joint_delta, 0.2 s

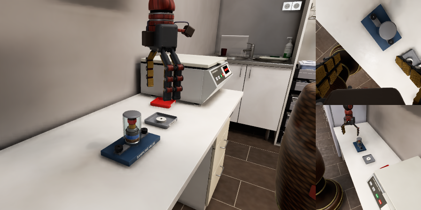R joints 45 15 27 103 0 35 -45, 394 -357 954, 0 0 -100, 0 -100 0, 132. Torso joints 263. Base. Camera 620 134 1112, -39 -86 -34, -91 40 2

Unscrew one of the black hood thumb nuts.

R505507504493502492728460 B500500500
